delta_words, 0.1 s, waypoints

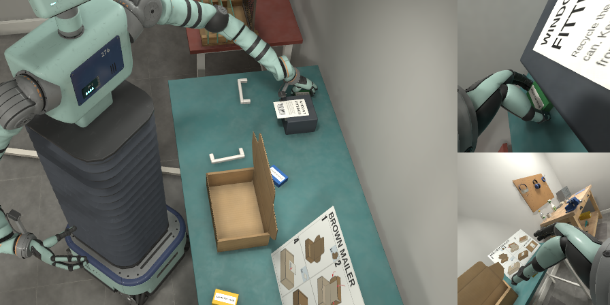R -344 1258 607, 90 11 41, 42 -9 -90, 81, tips 13 -10 103, 18 89 104, 3 90 105. L 320 1549 1379, 1 98 22, -100 2 -6, 55, tips 13 -6 105, 18 -74 106, 3 -74 105. Base. Camera 1563, 2 81 58, 100 -3 0

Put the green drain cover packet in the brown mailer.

R right 0 L left 6 up 47 near 3 tipaway 0 close 15t501481498i500512500m500511499 B500500500
